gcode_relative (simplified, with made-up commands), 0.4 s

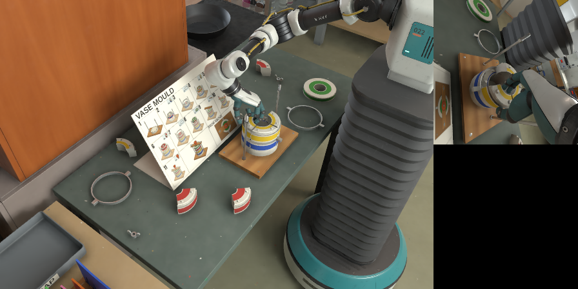R 301 -415 140, 17 16 -97, -74 67 -2, 42, tips 15 19 124, 24 76 125, 6 75 125, -10 40 66, -22 39 59. Base. Camera 1234 151 1148, -55 -42 -72, -60 80 0

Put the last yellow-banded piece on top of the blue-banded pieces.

G91 G1 X12.7 Y-12.6 Z44.1 A1.3 B0.4 C-6.1 S43.8
